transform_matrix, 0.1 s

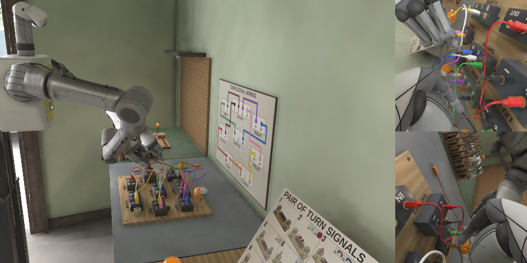R 511 -46 135, 66 -12 -74, 22 98 4, 21, tips 14 25 134, 17 77 135, 7 47 80, -11 43 71. L 600 69 122, 63 0 -78, -2 100 -2, 22, tips 14 -24 134, 16 -77 135, 7 -47 80, -11 -43 71. Base. Camera 347 -1417 680, 28 92 -27, 96 -28 3
right matrix: -0.716 0.218 0.664 0.511 0.190 0.975 -0.115 -0.046 -0.672 0.044 -0.739 0.135; gripper: 0.021; thumb: 0.014 0.025 0.134; index: 0.017 0.077 0.135; middle: 0.007 0.047 0.080; ring: -0.011 0.043 0.071
left matrix: -0.777 -0.020 0.629 0.600 -0.025 1.000 0.001 0.069 -0.629 -0.015 -0.777 0.122; gripper: 0.022; thumb: 0.014 -0.024 0.134; index: 0.016 -0.077 0.135; middle: 0.007 -0.047 0.080; ring: -0.011 -0.043 0.071
base: 0.000 0.000 0.000

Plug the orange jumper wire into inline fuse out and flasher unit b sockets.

right matrix: -0.734 0.093 0.672 0.511 0.098 0.995 -0.030 -0.043 -0.672 0.044 -0.740 0.159; thumb: 0.015 0.025 0.134; index: 0.016 0.077 0.135; ring: -0.011 0.044 0.071
left matrix: -0.840 -0.017 0.542 0.597 -0.020 1.000 -0.001 0.073 -0.542 -0.012 -0.840 0.142; gripper: 0.021; thumb: 0.015 -0.024 0.134; middle: 0.007 -0.047 0.081
